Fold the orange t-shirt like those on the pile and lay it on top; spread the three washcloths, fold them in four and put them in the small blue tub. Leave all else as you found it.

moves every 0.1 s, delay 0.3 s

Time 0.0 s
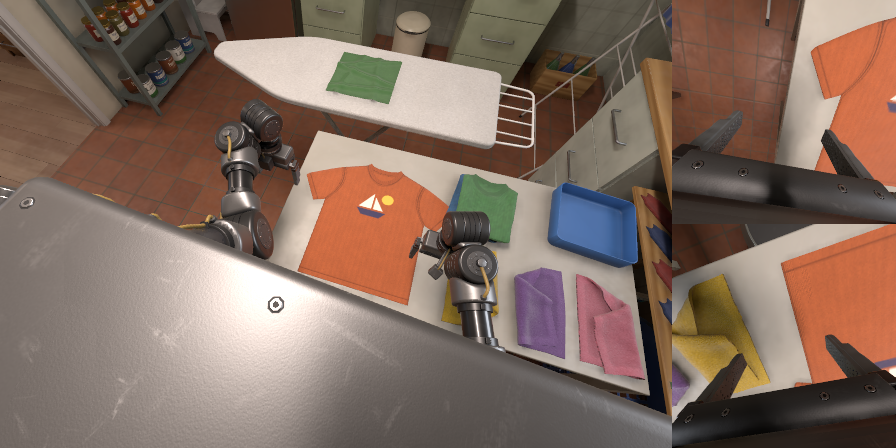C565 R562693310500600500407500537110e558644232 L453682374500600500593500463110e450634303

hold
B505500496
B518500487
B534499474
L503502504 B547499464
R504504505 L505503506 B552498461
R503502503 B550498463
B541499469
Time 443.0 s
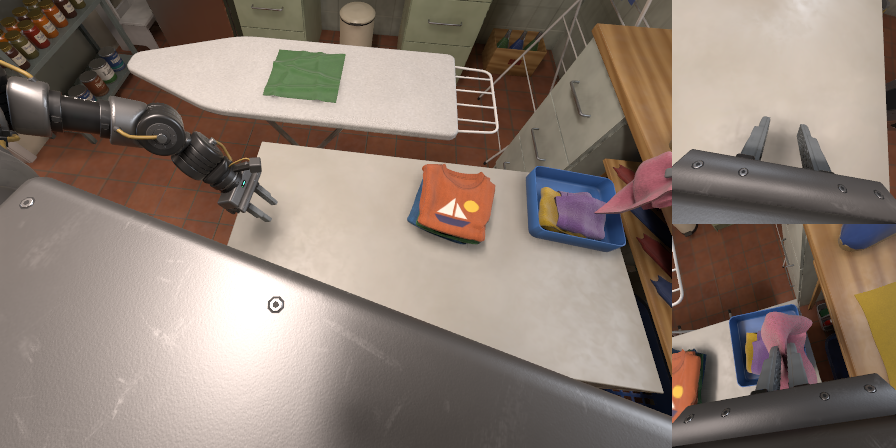C565 R680634339509590543598500478011e640557258 L455666336552585488478500402039e371570327

R509501477
R506500485
hold
hold
hold
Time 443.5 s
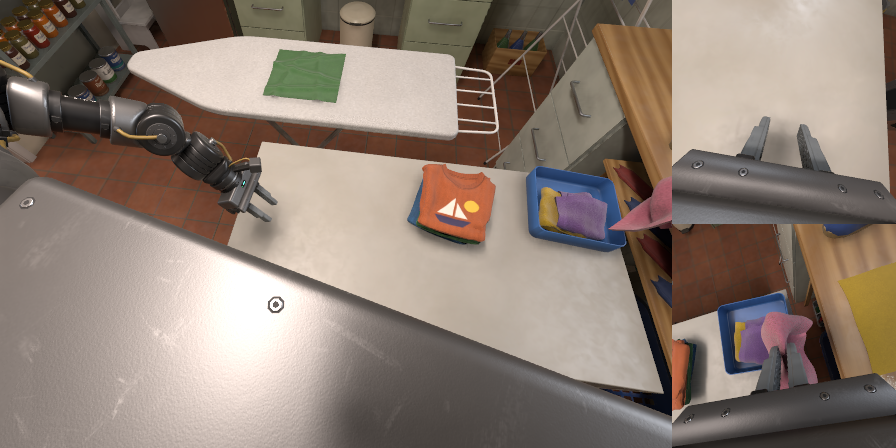C565 R685634326509590543598500478011e646556246 L455666336552585488478500402039e371570327

hold
hold
hold
hold
R498500502499500494500
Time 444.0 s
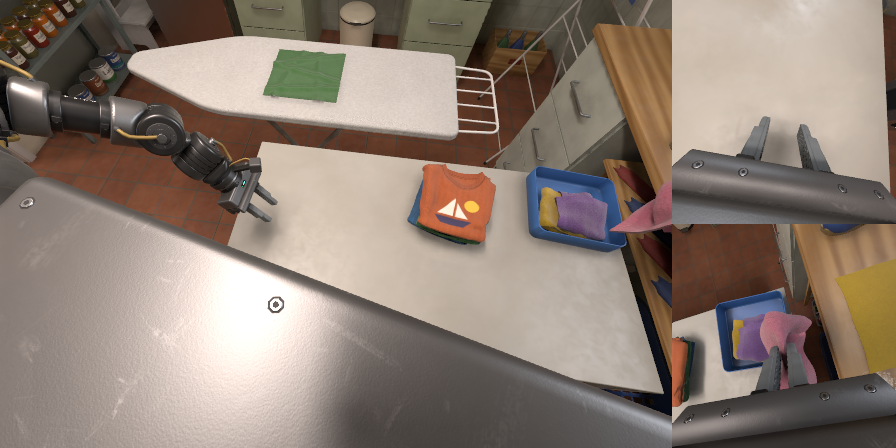C565 R685634325509590543598500478011e647556244 L455666336552585488478500402039e372570327

R497500504497501489500
R496500504496501486500
R496500504496501486500
R496501504496500485500
R496501504496500485500
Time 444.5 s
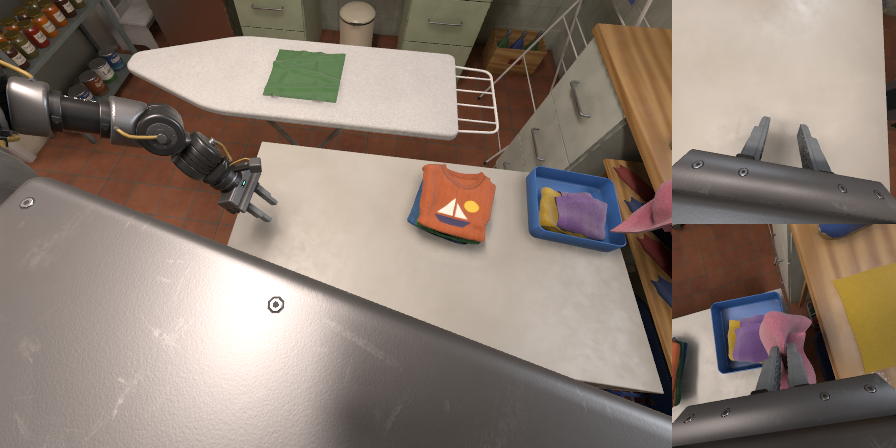C565 R685634326518590540597490478011e647556244 L455666336552585488478500402039e371570327

R497500504496500485500
R497500504496500486500
R496500505496500486500
R496500505496500486500
R496501504496501485500
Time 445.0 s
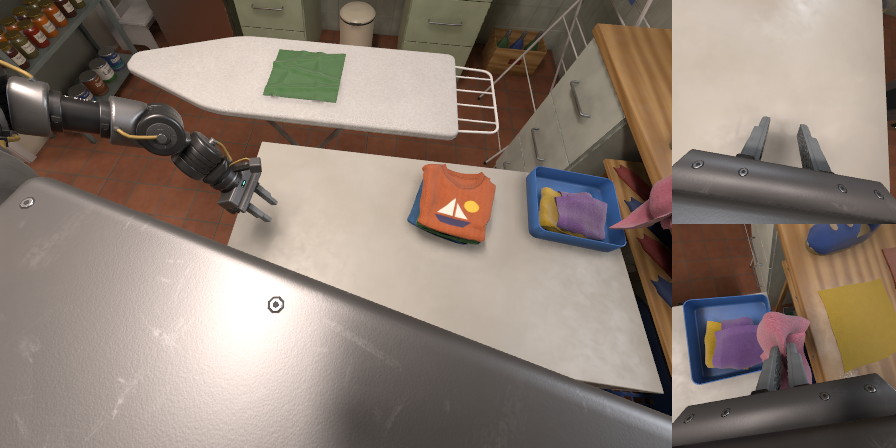C565 R683635328539585535592467479010e646556246 L455666336552585488478500402039e371570327

R496501504496500486500
R498500502498500491500
hold
R500500499
hold
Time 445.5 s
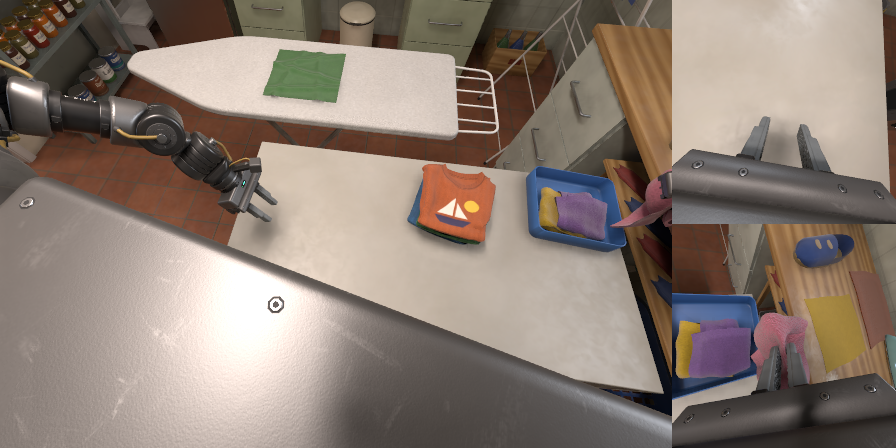C565 R681635330560575528580442483010e643557254 L455666336552585488478500402039e371570327

hold
hold
hold
hold
hold
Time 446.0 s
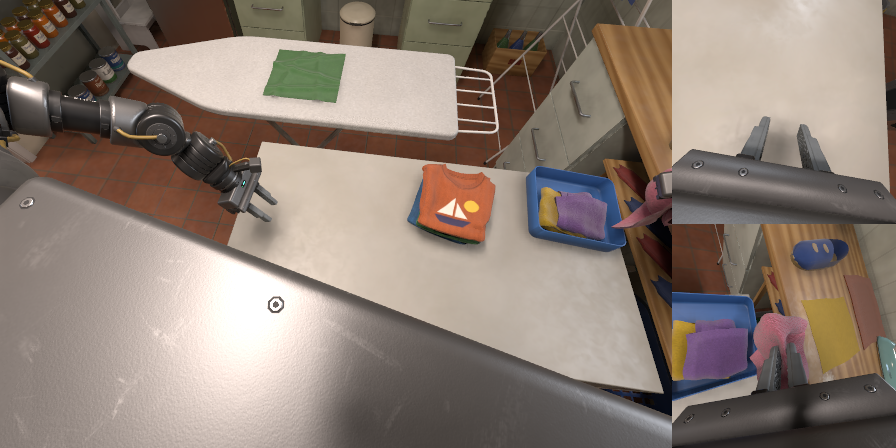C565 R681635330561574528579441483010e642557254 L455666336552585488478500402039e371570327

hold
hold
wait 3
R505506496
R508513492
R508516490
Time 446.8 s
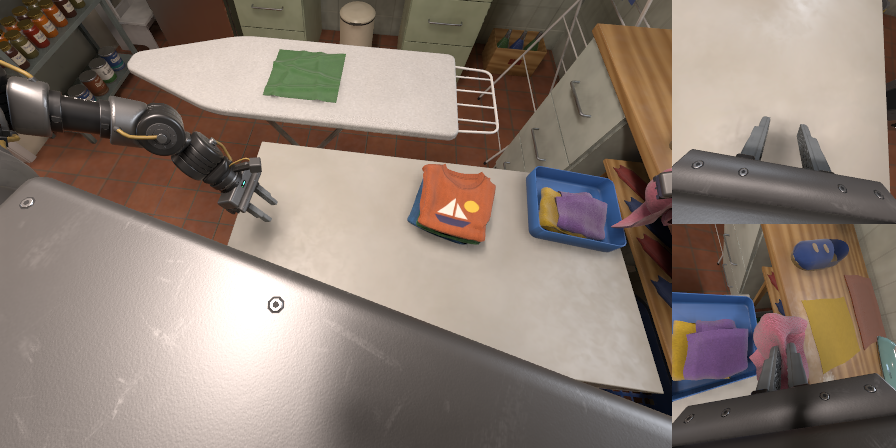C565 R681635330561574528579441483010e643557254 L455666336552585488478500402039e371570327

R506514492
R504512495
R501510498
R497508501
R494506503
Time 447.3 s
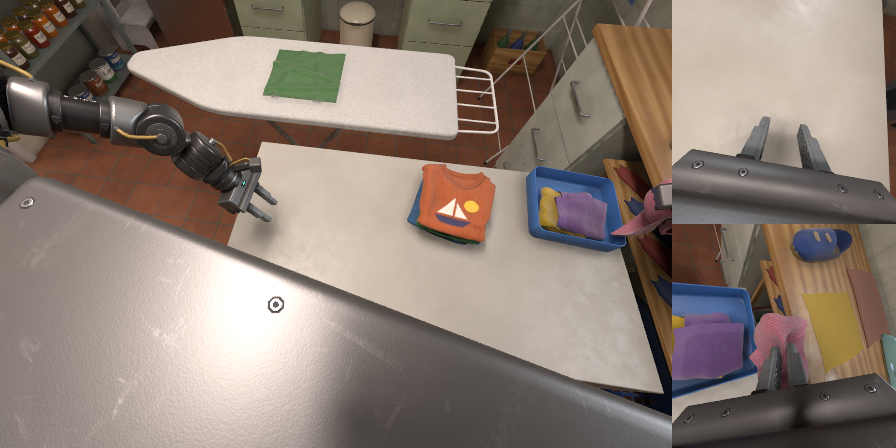C565 R684641327561574528579441482010e643560252 L455666336552585488478500402039e371570327

R490505506
R486505508
R483505509
R482505510
R483506511500500502500
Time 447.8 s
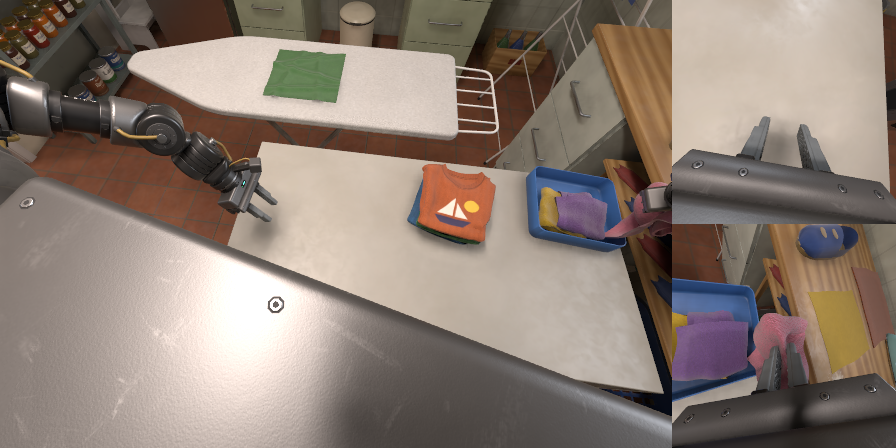C565 R681645328561574528579441483010e642562253 L455666336552585488478500402039e371570327

R483508512501500504500
R483509514502500504500
R482510515502499504500
R482509515502499505500
R482509515502499505500
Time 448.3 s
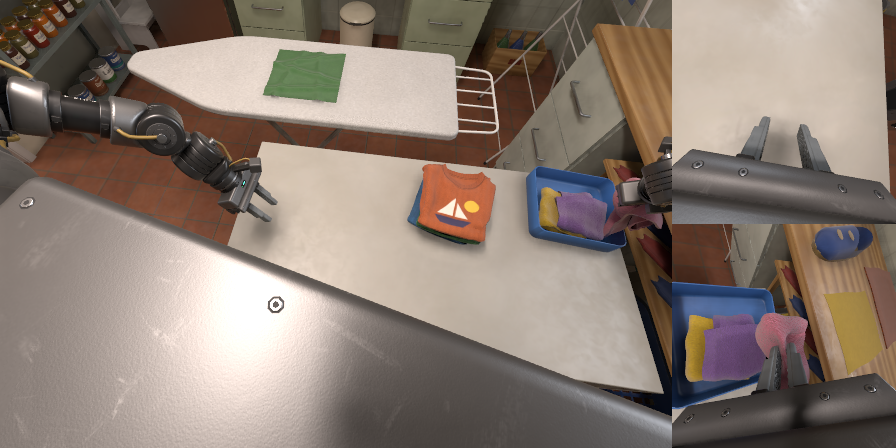C565 R673648334558576529581444482010e639565258 L455666336552585488478500402039e371570327

R482508515502500507500
R483507514502500510500
R483506514503500511500
R483506514503499511500
R482506514503499511500
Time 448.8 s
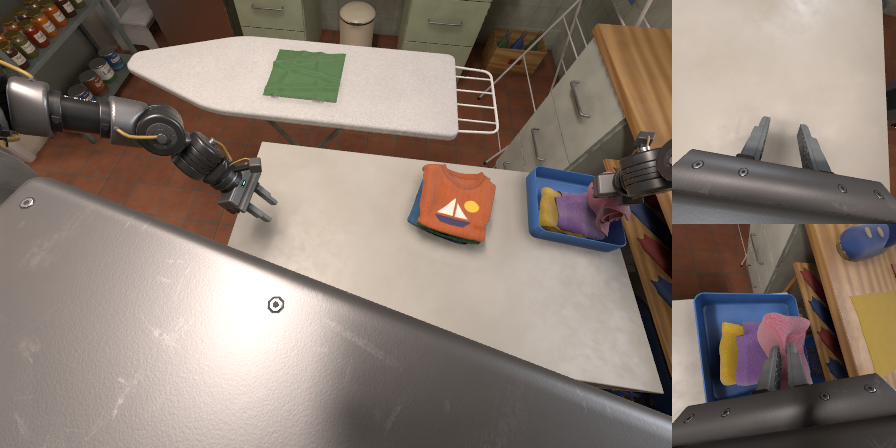C565 R663653342550580532586453481010e635568264 L455666336552585488478500402039e371570327

R483505514503500511500
R483505514503500511500
R484504513503500510500
R490502508502500507500
R496501503
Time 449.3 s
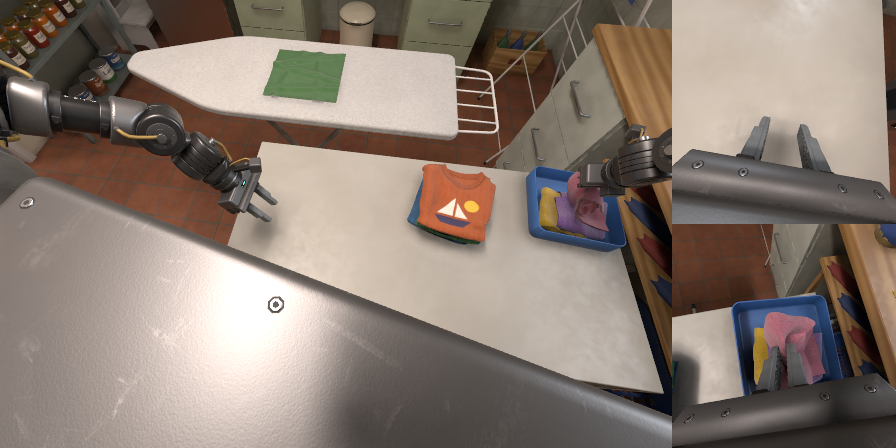C565 R655656349534587537594472479010e633570267 L455666336552585488478500402039e371570327

hold
hold
hold
hold
hold
hold
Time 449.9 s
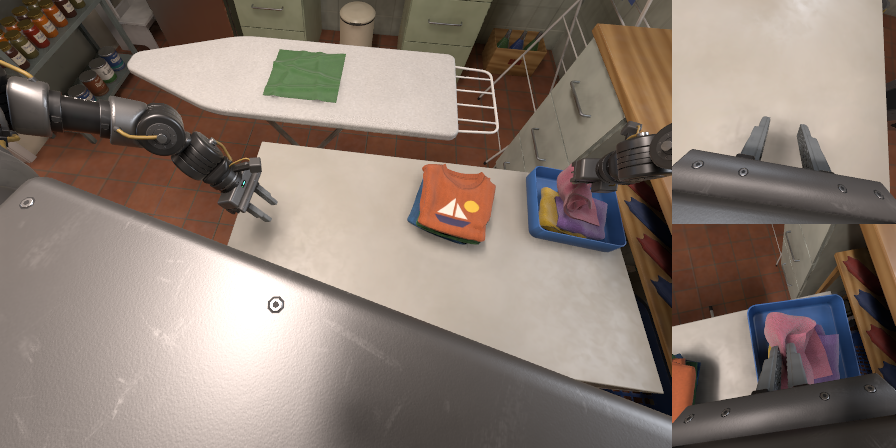C565 R651657352527588539596480479010e631571268 L455666336552585488478500402039e371570327

R508504497500500497500
R516508495499500494500
R518511493498500492500
R516511494498500492500
R513511496499500492500
R509510498499500492500
R505510498
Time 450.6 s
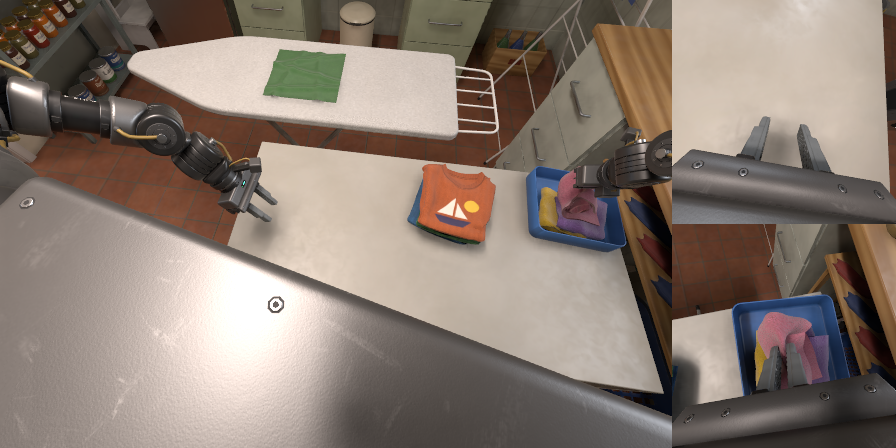C565 R657661350535586537594471479010e631573269 L455666336552585488478500402039e371570327

R502510499500500500500
R502511499501500503500
R501511500501500503500
R500511499500500503500
R499510500500500503500
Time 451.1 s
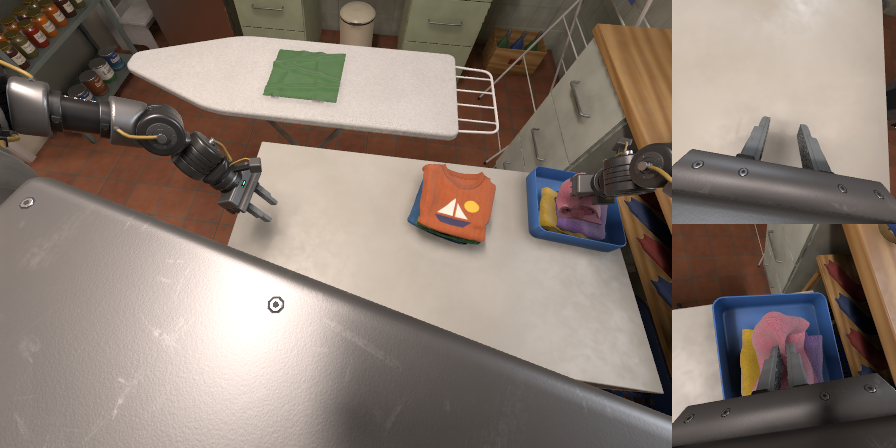C565 R661666349540584536591465480009e629577270 L455666336552585488478500402039e372570327

R499509500501500506500
R498509501502500509500
R497509500503500511500
R496509501503500512500
R495508501503500512500
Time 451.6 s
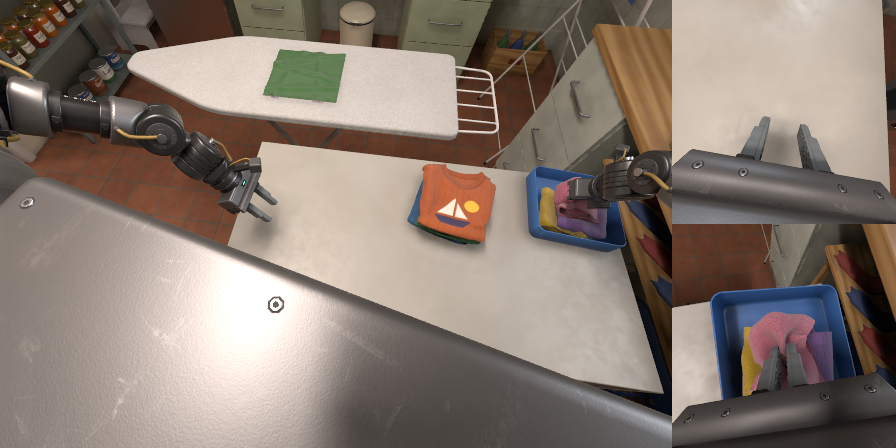C565 R660671349533587537594473479009e627580270 L455666336552585488478500402039e372570327

R493507502502500511500
R495506500501500507500
R497503500
hold
hold
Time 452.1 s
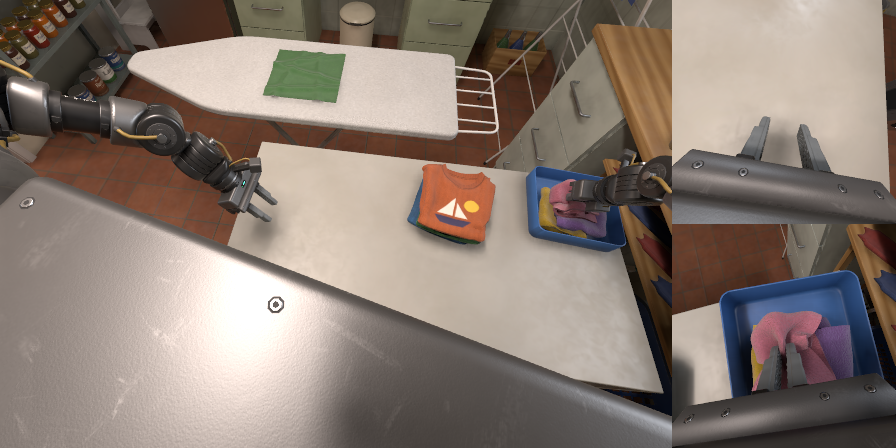C565 R658675350517589541597492478009e626583270 L455666336552585488478500402039e371570327

hold
R499502500
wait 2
R499502500500499502510
R499502500500499503512
R499502500501500504500
R500502499501500504511
R501502499500500503500
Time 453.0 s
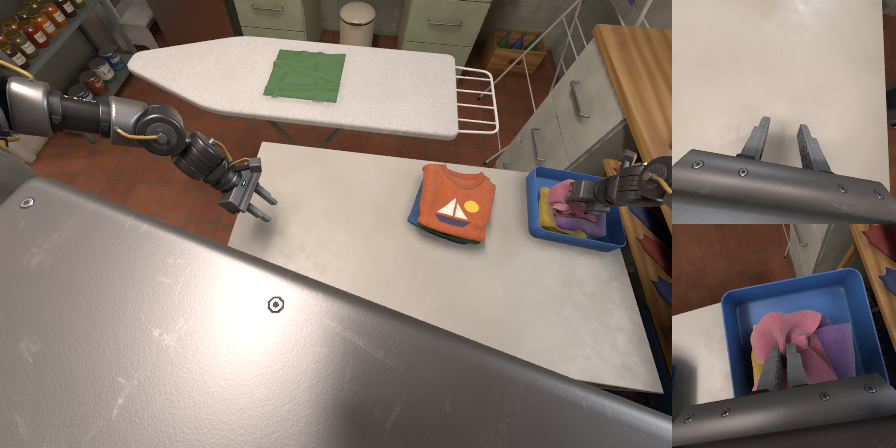C565 R658675350515590542597493478013e625583271 L455666336552585488478500402039e372570327

R501502499500500503510
R500502500
R501502499500500501510
hold
R502502499500501500510
